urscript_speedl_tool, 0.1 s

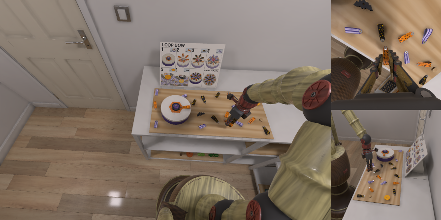R 375 766 367, 1 100 1, 82 -2 58, 17. Base. Camera 850, 0 86 51, 100 0 0

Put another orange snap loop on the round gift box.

speedl(in_tool([0.148, -0.141, -0.111, 0.00, 0.02, 0.12]), a=5)
rq_move(233)
set_base([0.000, 0.000, 0.00])
